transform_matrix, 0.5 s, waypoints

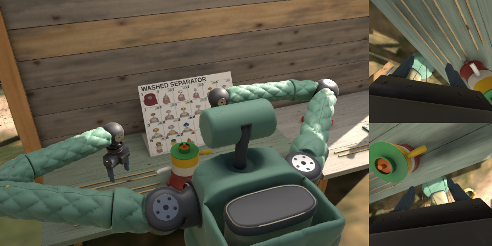R 518 -126 293, 1 1 -100, -17 -99 -1, 80. L 501 329 230, 1 -1 -100, 61 -79 1, 79. Base. Camera -656 407 1199, 80 -26 -54, -32 -95 -2
right matrix: 0.985 -0.170 0.009 0.518 -0.170 -0.985 0.005 -0.126 0.008 -0.007 -1.000 0.293; gripper: 0.080
left matrix: 0.793 0.609 0.006 0.501 0.610 -0.793 -0.009 0.329 -0.001 0.010 -1.000 0.230; gripper: 0.079
base: 0.000 0.000 0.000

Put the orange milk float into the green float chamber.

right matrix: 0.985 -0.170 0.006 0.517 -0.170 -0.985 0.003 -0.128 0.006 -0.004 -1.000 0.293
left matrix: 0.793 0.609 0.005 0.501 0.609 -0.793 -0.008 0.328 0.000 0.009 -1.000 0.230
